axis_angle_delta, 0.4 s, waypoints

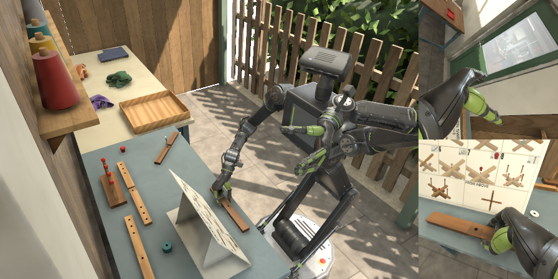R 448 -68 16, 1 54 -84, 100 0 1, 16, tips 15 26 124, 15 70 125, 6 44 69, -10 40 61, -21 40 55. L 487 335 648, 97 -26 -2, -24 -91 33, 96, tips 15 12 123, 21 -106 124, 4 -106 125, -13 -107 122, -28 -104 102. Base. Camera 956 790 1151, -36 -71 -60, -88 47 -2

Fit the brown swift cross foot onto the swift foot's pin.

right position: 0.1 -0.1 1.3; rotation: 0.24 -0.32 0.92 0.5; gripper: 0.1; thumb: 0.5 4.1 -1.9; index: 0.8 -4.5 -2.3; middle: 0.0 0.0 -0.4; ring: 0.0 0.1 -0.3; little: 0.0 0.1 -0.3
left position: 0.0 0.0 0.0
base: 0.0 0.0 0.0
